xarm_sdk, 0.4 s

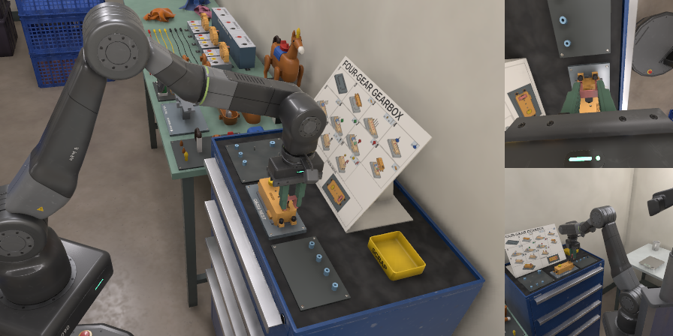R 565 277 102, 1 0 -100, -82 -57 0, 25. Base. Camera 658 -455 771, -20 76 -62, 95 29 6
arm.set_servo_cartesian([564.9, 277.2, 101.6, -179.8, -0.4, -55.3])
arm.set_gripper_position(193)
base.move(0.0, 0.0, 0.0)

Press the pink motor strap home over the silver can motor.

arm.set_servo_cartesian([550.1, 304.2, 87.3, -179.7, -0.1, -55.2])
arm.set_gripper_position(0)
base.move(-0.1, -0.1, 0.0)
